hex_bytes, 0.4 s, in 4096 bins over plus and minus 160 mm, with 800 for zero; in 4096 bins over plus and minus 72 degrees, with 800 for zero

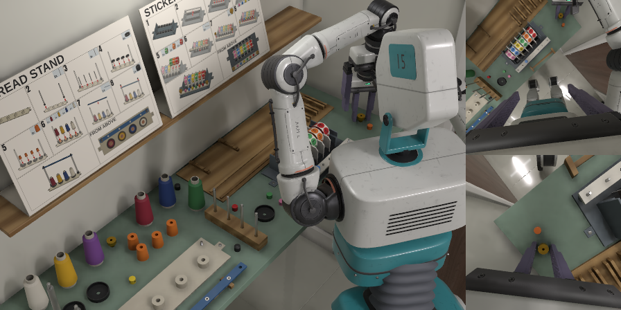R 405 1362 1743, 0 100 0, -100 0 -8, 36. L 342 1037 1394, 0 100 0, 97 0 25, 128. Base. Camera 1382, -1 66 75, 100 2 0

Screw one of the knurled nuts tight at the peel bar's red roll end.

800800800800800800FF7800800800800800800000800800800
